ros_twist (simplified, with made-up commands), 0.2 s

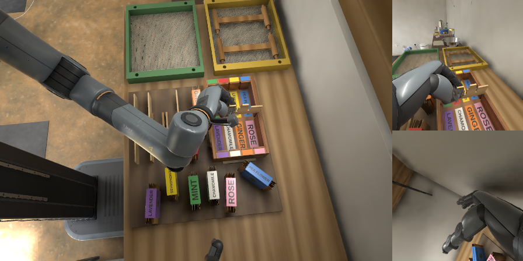R 530 -241 335, 75 66 1, 64 -72 -26, 96, tips 17 -13 122, 29 106 124, 6 107 125, -18 107 121. L 593 123 117, 61 4 -79, 5 -100 -1, 0, tips 17 -38 123, 24 -53 125, 6 -54 124, -13 -42 57. Camera 471 -152 722, 3 34 -94, 99 -10 0

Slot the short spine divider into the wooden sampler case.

right_twist: {linear: {x: 0.000, y: 0.000, z: 0.000}, angular: {x: 0.00, y: 0.00, z: 0.00}}
right_gripper: {position: 0.096}
right_thumb: {thumb_x: 0.000, thumb_y: 0.000, thumb_z: 0.000}
right_index: {index_x: 0.000, index_y: 0.000, index_z: 0.000}
right_middle: {middle_x: 0.000, middle_y: 0.000, middle_z: 0.000}
right_ring: {ring_x: 0.000, ring_y: 0.000, ring_z: 0.000}
left_twist: {linear: {x: -0.004, y: -0.017, z: -0.007}, angular: {x: 0.01, y: -0.04, z: 0.00}}
left_gripper: {position: 0.000}
left_thumb: {thumb_x: 0.000, thumb_y: 0.000, thumb_z: 0.000}
left_index: {index_x: 0.000, index_y: 0.000, index_z: 0.000}
left_middle: {middle_x: 0.000, middle_y: 0.000, middle_z: 0.000}
left_ring: {ring_x: 0.000, ring_y: 0.000, ring_z: 0.000}
